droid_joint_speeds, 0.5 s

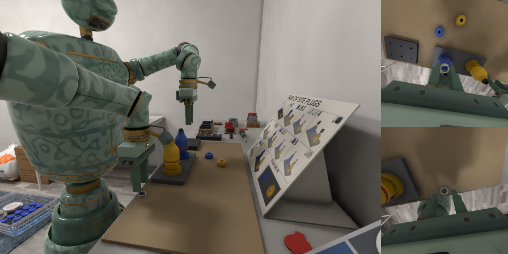R joints 100 51 -111 134 101 -89 111, 355 -192 49, 0 1 -100, 0 -100 -1, 35. L joints 123 24 -111 112 131 -86 106, 433 74 169, 1 0 -100, 0 -100 0, 20. Torso joints 271. Camera 572 -614 303, -19 96 -22, 98 19 -1

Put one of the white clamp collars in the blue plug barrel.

[0.00, 0.00, 0.00, 0.00, 0.00, 0.00, 0.00, 0.68, 0.01, -0.04, -0.01, 0.17, -0.08, 0.09, 0.17, 1.00, 0.000]
